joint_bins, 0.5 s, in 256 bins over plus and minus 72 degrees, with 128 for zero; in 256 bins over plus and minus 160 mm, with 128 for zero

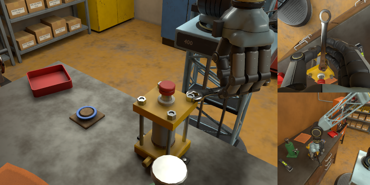R joints 4 7 31 126 -3 44 -26, 495 215 1072, 5 6 -100, 59 81 8, 12, tips 0 -20 175, 30 15 178, 0 16 177, -30 16 178. Torso joints 491. Base. Camera 1009 343 1398, -65 -49 -58, -61 79 0

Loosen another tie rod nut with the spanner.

133 120 127 132 135 131 109 0 128 128 128 128 128 128 128 128 128 128 128 128 128 128 128 128
